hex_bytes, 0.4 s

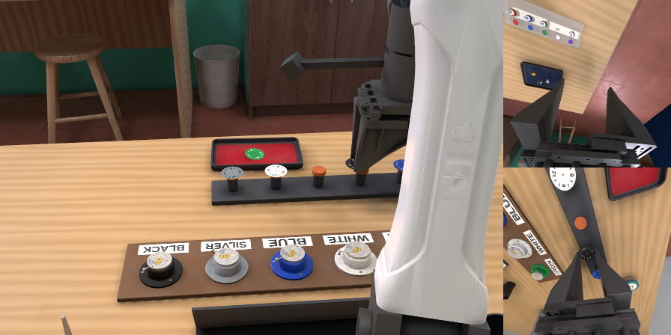R 133 342 548, 0 100 0, 4 0 100, 27. L -532 281 446, 0 100 3, -98 0 -19, 75. Camera 1194, 0 54 84, 100 1 0

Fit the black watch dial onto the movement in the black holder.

B0C5BD7817F48116D2A89800800800800800800000
